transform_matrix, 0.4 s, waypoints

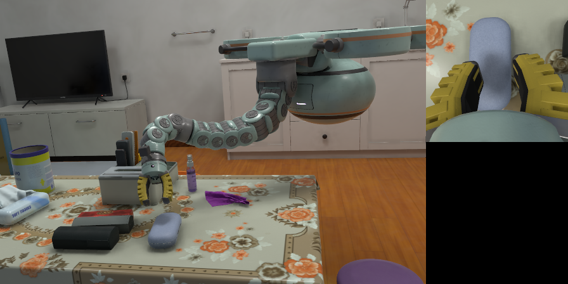R 774 108 93, 32 63 -71, 88 -47 -3, 34. Camera 1171 1062 487, -51 -83 -24, -84 54 -7
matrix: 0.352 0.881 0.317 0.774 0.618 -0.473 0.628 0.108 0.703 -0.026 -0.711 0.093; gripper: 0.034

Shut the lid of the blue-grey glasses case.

matrix: 0.356 0.880 0.314 0.751 0.617 -0.474 0.628 0.108 0.702 -0.030 -0.712 0.131; gripper: 0.033
